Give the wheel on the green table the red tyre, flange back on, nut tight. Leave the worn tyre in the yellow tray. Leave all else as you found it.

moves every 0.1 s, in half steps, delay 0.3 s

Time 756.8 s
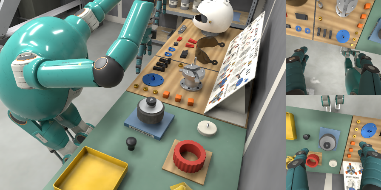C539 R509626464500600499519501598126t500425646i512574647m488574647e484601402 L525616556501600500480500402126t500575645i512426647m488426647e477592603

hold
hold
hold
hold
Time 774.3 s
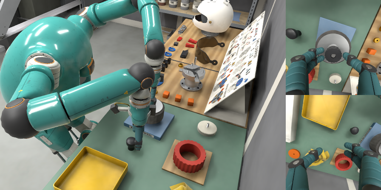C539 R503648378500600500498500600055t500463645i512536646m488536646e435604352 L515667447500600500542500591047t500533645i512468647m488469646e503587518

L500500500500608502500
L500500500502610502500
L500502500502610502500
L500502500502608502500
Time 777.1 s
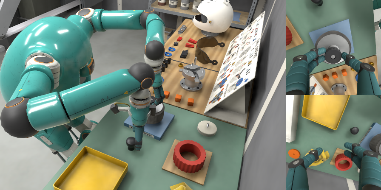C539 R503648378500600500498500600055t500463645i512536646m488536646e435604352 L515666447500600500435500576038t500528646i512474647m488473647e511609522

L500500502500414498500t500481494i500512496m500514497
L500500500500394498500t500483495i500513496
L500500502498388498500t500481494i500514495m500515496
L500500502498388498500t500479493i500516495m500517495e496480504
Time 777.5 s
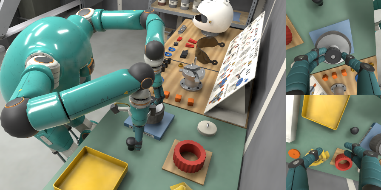C539 R503648378500600500498500600055t500463645i512536646m488536646e435604352 L515667447500600500427500568036t500527645i512475647m488473646e511609522

L500498502500390500500t500477491i500518493m500519494
L500500502500390500500i500519494
L500500504498388498500
L498498504498388498500t500478492i500518494
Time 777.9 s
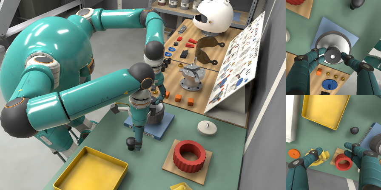C539 R503648378500600500498500600055t500463645i512536646m488536646e435604352 L515667447500600499400500494035t500526645i512475647m488473646e511607522

L498498504500388498500
L498498504500390500500
L496498504500390500500
L496498502500388498500e492476499
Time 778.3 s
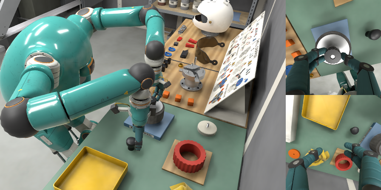C539 R503648378500600500498500600055t500463645i512536646m488536646e435604352 L515667447500600499446499416034t500526645i512475646m488473646e510603522

L496498502500388498500
L496498502500390498500
L496498500498390500500
L496498500498390500500
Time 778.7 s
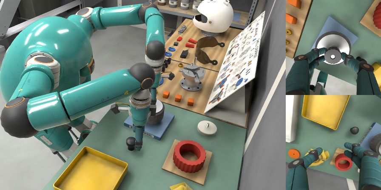C539 R503648378500600500498500600055t500463645i512536646m488536646e435604352 L516667447500600500516500401034t500526645i512475646m488474646e509601521

L496498500498388498500
L496498498500388498500
L496498498498390500500e487472495
L498498498498390498500
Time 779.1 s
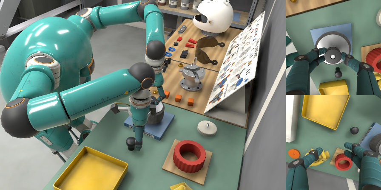C539 R503648378500600500498500600055t500463645i512536646m488536646e435604352 L515667447500600500583500445034t500526645i512476646m488474646e508597521

L498498498498388498500
L498498496498388498500
L500498498498390498500
L500496498498390500500
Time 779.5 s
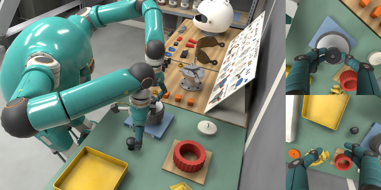C539 R503648378500600500498500600055t500463645i512536646m488536646e435604352 L515667447500600500594500534034t500526645i512476646m488474646e505591520

L502496498500396500500t500482494i500513496m500514496
L502498498500432498500t500494498i500505499m500505499
L502498498500472498500t500501500i500499500m500499500
L502498500500492500500t500502500i500498500m500498500
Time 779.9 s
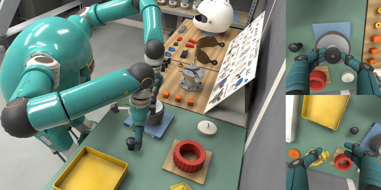C539 R503648378500600500498500600055t500463645i512536646m488536646e435604352 L515667447500600500548500588034t500526645i512476646m488474646e503587519

L502498500t500502500i500496500m500497500
Lt500503500i500496500m500496500
Lt500504500i500495500
Lt500503500
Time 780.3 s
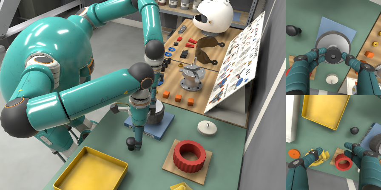C539 R503648378500600500498500600055t500463645i512536646m488536646e435604352 L515666447500600500518500598039t500529646i512474647m488472646e502586518

L500500500500508500500
L500500500500546500500
L500502500500586500500
L500502500502606502500
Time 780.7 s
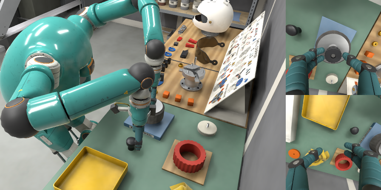C539 R503648378500600500498500600055t500463645i512536646m488536646e435604352 L515666447500600500518500598046t500533645i512469647m488469646e502586518

L500500500502608502500
L500500500502608500500
L500500502502610500500
L500500500502610502500
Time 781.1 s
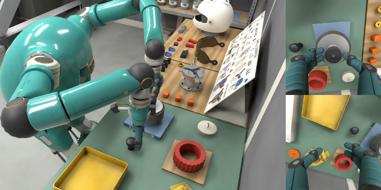C539 R503648378500600500498500600055t500463645i512536646m488536646e435604352 L515666447500600500566500576047t500533645i512468647m488468646e504589519

L500502500502608502500e506514503
L500502500500608502500
L498500500500610502500
L500500500502610502500
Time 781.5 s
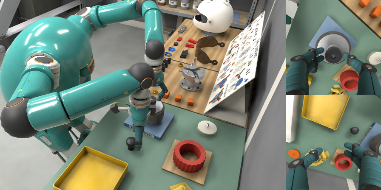C539 R503648378500600500498500600055t500463645i512536646m488536646e435604352 L515666447500600500600500494047t500533645i512468647m488468646e507595521

L500500498502610500500
L500500498500608500500
L500500500502608502500
L500500500502610502500
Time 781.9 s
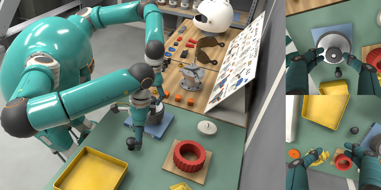C539 R503648378500600500498500600055t500463645i512536646m488536646e435604352 L515666447500600500571500430047t500533645i512468647m488468646e508598521

L500502500502610502500e502510504
L498502500500608502500
L500500500500608502500
L500498500502610502500
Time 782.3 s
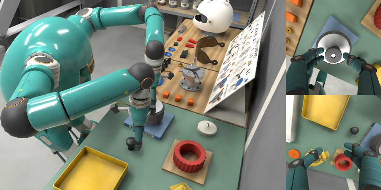C539 R503648378500600500498500600055t500463645i512536646m488536646e435604352 L515666447500600500487500401047t500533645i512468647m488468646e510602521

L500500500502610500500
L500500500500610502500
L500502500500608502500e502508504
L500500500502608502500
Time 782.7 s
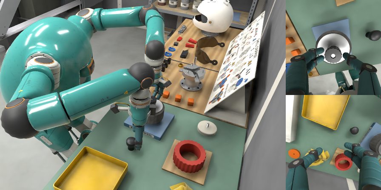C539 R503647378500600500498500600055t500463645i512536646m488536646e435604352 L515666447500600500425500434047t500533645i512468647m488468646e510605522

L500500500502610500500
L500502500502610502500
L500500500500602502500t500496500i500504500m500504500
L500500500500570502500t500495500i500505500
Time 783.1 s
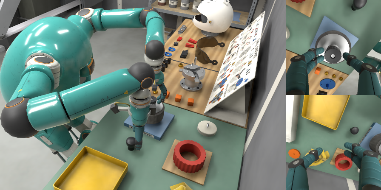C539 R503647378500600500498500600055t500463645i512536646m488536646e435604352 L515666447500600500400500509047t500533645i512468647m488468646e511607522

L500500500500534500500t500495500i500505500m500504500
L500500500500516500500t500495500i500505500m500504500
L500500500500510500500t500501500i500505500m500504500
L500500500500508500500t500499500i500501500m500500501
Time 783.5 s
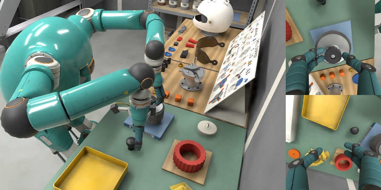C539 R503648378500600500498500600055t500463645i512536646m488536646e435604352 L515666447500600500430500571042t500530645i512471647m488471646e512610522

L500500500500498500500t500490497i500507498m500506499
L498500500500456500500t500480494i500513496m500512497
L500500500500414500500t500475490i500518494m500517494
L500500500500394498500t500476491m500518494e496482500
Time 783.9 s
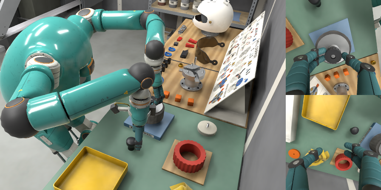C539 R503648378500600500498500600055t500463645i512536646m488536646e435604352 L515666447500600499437501578039t500530646i512474647m488473647e512610522

L500500500500390498500i500519494m500519494
L500498502498388498500
L500498502498388498500
L500498502500390498500
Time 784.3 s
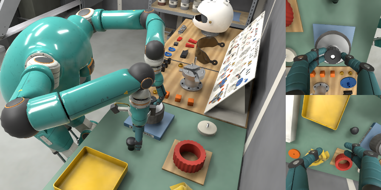C539 R503648378500600500498500600055t500463645i512536646m488536646e435604352 L515666447500600500407500536035t500526645i512475646m488474646e511608522

L500498502500390500500
L500498502498388498500
L498498504498388498500e498482502
L498498504500388498500
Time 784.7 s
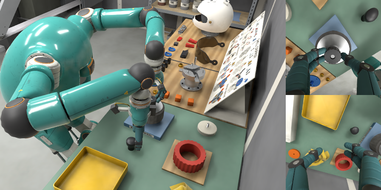C539 R503648378500600500498500600055t500463645i512536646m488536646e435604352 L515666447500600500411500455035t500526645i512475646m488474646e511606522

L498498502500390500500
L496498502498390498500
L496498502498388498500e494480503
L496498502500388500500
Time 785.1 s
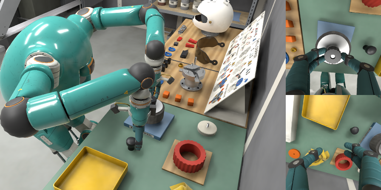C539 R503647378500600500498500600055t500463645i512536646m488536646e435603352 L515666447500600500473500404035t500526645i512475646m488474646e510603522

L496498500500390500500
L496498500500390498500
L496498500498390498500
L496498498498390498500e490476499
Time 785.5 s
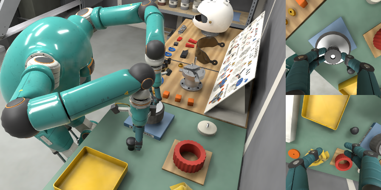C539 R503648378500600500498500600055t500463645i512536646m488536646e435604352 L516666447500600500553500415035t500527645i512475646m488474646e509599521

L496498498498388498500
L498498498498388498500
L498498498498390498500
L498498498498390498500
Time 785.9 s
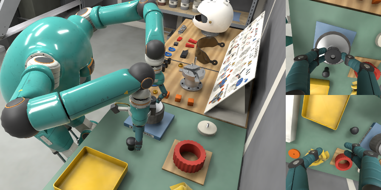C539 R503648378500600500498500600055t500463645i512536646m488536646e435604352 L515666447500600500598500482035t500527645i512475646m488474646e507595521

L500498498498390498500e485472489
L500496498498388498500
L502496498498396498500t500482494i500514496m500514496
L502496498500432500500t500494499i500505499m500505499
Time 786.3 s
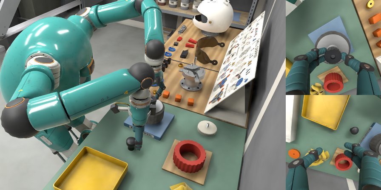C539 R503648378500600500498500600055t500463645i512536646m488536646e435604352 L515666447500600500580500560035t500527645i512475646m488474646e505591520

L502496498500472500500t500501500i500499500m500499500
L502498498500492500500t500502500i500498500m500498500
Lt500502499i500497500m500496500
Lt500502499i500496500m500496500
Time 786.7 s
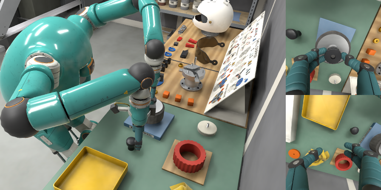C539 R503648378500600500498500600055t500463645i512536646m488536646e435604352 L515666447500600500522500598036t500528645i512475646m488474646e502586518

Lt500502500
L500500500500508500500
L500500502500546500500i500498500m500499500
L500502502502586500500i500498500m500499500
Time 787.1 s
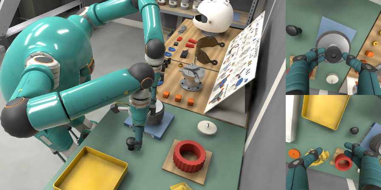C539 R503648378500600500498500600055t500463645i512536646m488536646e435604352 L515666447500600500518500598043t500531645i512472647m488471646e502586518

L500502500502606500500
L500500500502608502500
L500500500502608502500
L500500500500610502500t500501500
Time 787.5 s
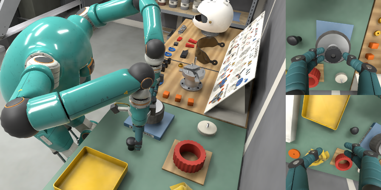C539 R503648378500600500498500600055t500463645i512536646m488536646e435604352 L515666447500600500550500587046t500533645i512469647m488469646e503588519

L500500500500610502500
L498500500502608500500e506514503
L498502500502608500500
L498502498502610502500
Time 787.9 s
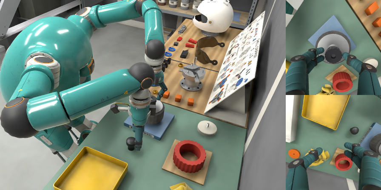C539 R503648378500600500498500600055t500463645i512536646m488536646e435604352 L515666447500600500599500513047t500533645i512468647m488469646e507595521

L500502500502610502500
L502500500500608502500
L500500500500608502500e505512506
L500500500500610500500
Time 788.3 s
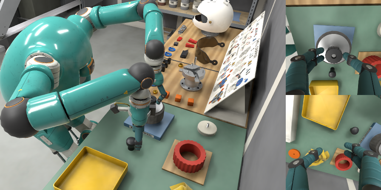C539 R503648378500600500498500600055t500463645i512536646m488536646e435604352 L515666447500600500583500445048t500533645i512468647m488469646e508597521

L498500500502610500500
L500500500502608502500
L500500500502608502500
L500500500502610502500
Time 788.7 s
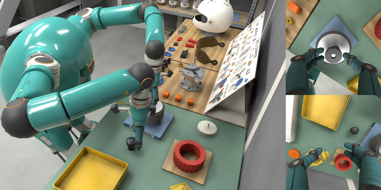C539 R503648378500600500498500600055t500463645i512536646m488536646e435604352 L515666447500600499506499400048t500533645i512468647m488469646e510602522

L500500500500610502500e502506500
L500500500500608502500
L500500500502608500500
L500502500502610502500
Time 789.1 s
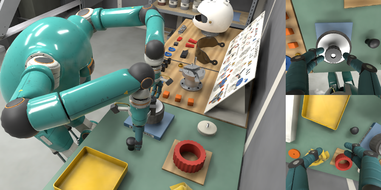C539 R503648378500600500498500600055t500463645i512536646m488536646e435604352 L515666447500600500439500421048t500533645i512468647m488469646e510605522

L500500498500610502500
L500500500500608502500
L498500500502608502500
L500500500502602502500t500496500i500504500m500504500
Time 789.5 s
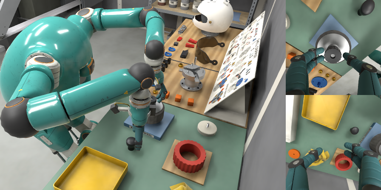C539 R503648378500600500498500600055t500463645i512536646m488536646e435604352 L515666447500600500400500490048t500533645i512468647m488469646e511607522

L500500500500570500500t500495500i500505500
L500500500500536500500t500495500i500505500m500505500
L500500500500516500500t500495500i500505500m500504500
L500500500500510500500t500500501i500505500m500504500
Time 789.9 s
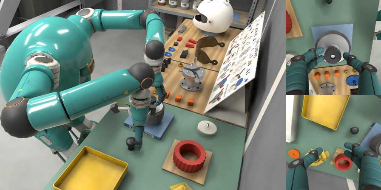C539 R503648378500600500498500600055t500463645i512536646m488536646e435604352 L515666447500600500423500564046t500533645i512469647m488469646e511609522

L500500500500508500500t500496499i500503499
L500500500500498500500t500486496i500509498m500509498
L498500500500456500500t500477492i500515495m500515495
L498498500500412500500t500476491i500517494m500517494e496482498
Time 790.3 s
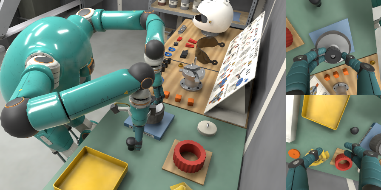C539 R503648378500600500498500600055t500463645i512536646m488536646e435604352 L515666447500600500437500577038t500529646i512474647m488473647e512610522

Re498498500 L500496500498392498500t500476491i500519494m500519494
L500496500498390498500
L500494500498390498500
L500492500500388498500
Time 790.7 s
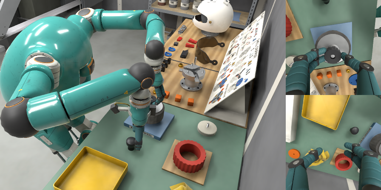C539 R503647378500600500498500600055t500463645i512536646m488536646e435603352 L515666447500600500411500545034t500526645i512475646m488474646e511608522

L500492502500388498500
L500494502498388498500e498480500
L500492502498388498500
L500492502498388498500
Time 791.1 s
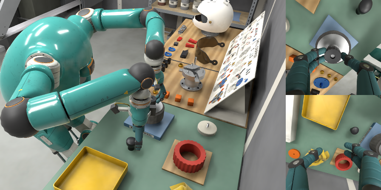C539 R503648378500600500498500600055t500463645i512536646m488536646e435604352 L515666447500600500403500475034t500526645i512474646m488474646e511607522

L498492502500388498500
L498492502500388498500
L498492502500388498500e492474497
L498492502498388498500
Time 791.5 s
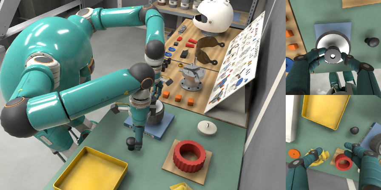C539 R503648378500600500498500600055t500463645i512536646m488536646e435604352 L515666447500600500454500411034t500526645i512475646m488475646e510604522

L496492502498388498500
L496492502498388498500
L496492500500390498500
L496492500500390500500
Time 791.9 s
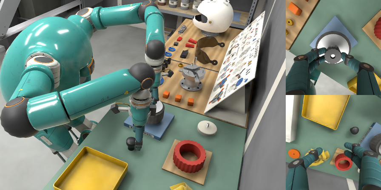C539 R503648378500600500498500600055t500463645i512536646m488536646e435604352 L515666447500600500545500411034t500526645i512475646m488475646e509599522

L498494500498388498500
L498500500498388498500e489476495
L498500500498388500500
L498498500498388500500
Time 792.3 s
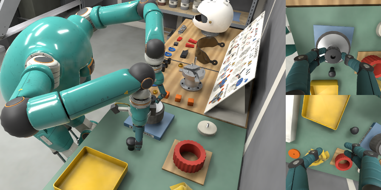C539 R503648378500600500498500600055t500463645i512536646m488536646e435604352 L515665447500600500593500463034t500526645i512475646m488475646e508596521

L500498500500390500500
L500498500500390498500
L500498500498388498500
L500498500498396498500
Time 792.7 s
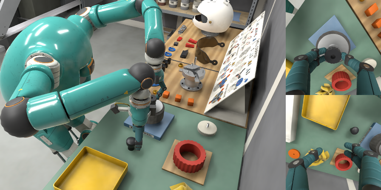C539 R503648378500600500498500600055t500463645i512536646m488536646e435604352 L515665447500600500589500545034t500526645i512475646m488475646e505591520

L500500500500436500500
L500500500500476500500
hold
hold
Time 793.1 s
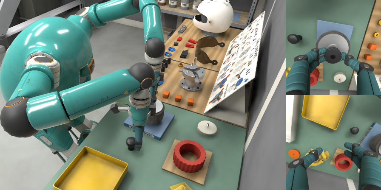C539 R503648378500600500498500600055t500463645i512536646m488536646e435604352 L515665447500600500529500596034t500526645i512475646m488475646e503587519

hold
hold
L500486500
R500500504 L500470502
R505504526 L495456513500504500500e490472517
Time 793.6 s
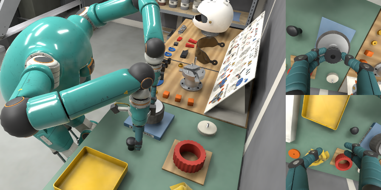C539 R503648378500600500498500600055t500463645i512536646m488536646e435604352 L515665447500600500519500598034t500526645i512475646m488475646e502586519

R508508556 L487454531500508500500e489464535
R512512583 L478470561500512500500
R516514601 L472492585500518502500
R517516609 L469500596500520502500
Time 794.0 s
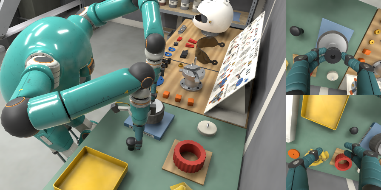C539 R503648380500600500498500600055t500463645i512536646m488536646e436604352 L515659448500600500520500598034t500526645i512475646m488475646e501583520

R517516611 L465502594500520502500
R517516609 L465502594502522502500
R517516609 L465502594502522502500
R517516611e580506556 L467502594500520500500
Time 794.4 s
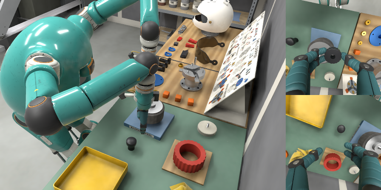C539 R507651401500600499498501600055t500463645i512536646m488536646e449606356 L509655465500600499532501595034t500526645i512475646m488475646e501577537

R517516609e577504563 L467502594500520500500
R516514603e571506565 L469502590502520502500
R515514593e561504564 L472502577502516502500
R511512569e543504550 L478502557502512502500
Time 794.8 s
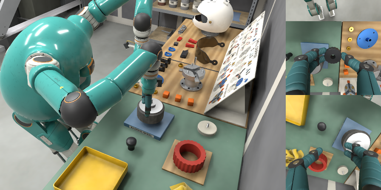C539 R511655425500600499498501600055t500463645i512536646m488536646e467608366 L502656485501600499547500588034t500526645i512475646m488475646e499576558

R506508544e525502532 L486502538502508502500
R504504520 L494500517
hold
hold
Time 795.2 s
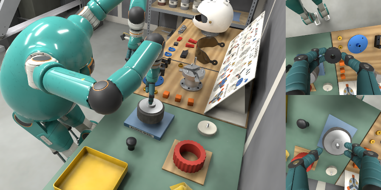C539 R515658446500600499498501600055t500463645i512536646m488536646e481609381 L496656503500600500558500581034t500526645i512475646m488475646e493578576

R500500498500498502500
hold
R500500500500500500500
hold
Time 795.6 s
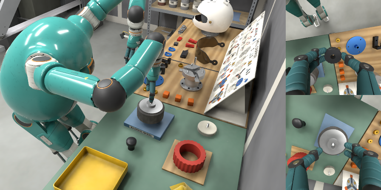C539 R515658447501600500498500600055t500463645i512536646m488536646e482609381 L496656504500600500559500581034t500526645i512475646m488475646e493578577

R500504500 L500500500
R504524500
R508546497
R506554497
R502550500
